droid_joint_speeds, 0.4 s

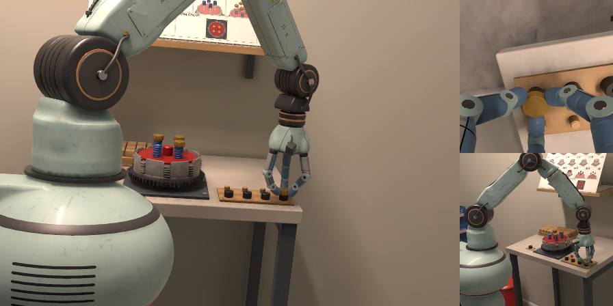R joints 54 41 101 6 35 -110, 287 -421 32, -1 0 -100, 63 77 -1, 20, tips 0 -19 146, 15 9 145, -16 9 146. Torso joints 311. Base. Camera -1035 -135 431, 97 -11 -24, -9 -99 9

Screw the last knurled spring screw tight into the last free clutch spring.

[-0.02, -0.11, 0.06, -0.01, 0.05, -0.07, 0.96, 0.000, -0.003, 0.003, 0.006, 0.002, 0.005, -0.005, 0.003, 0.003, 0.000, 0.000, 0.000, 0.000]
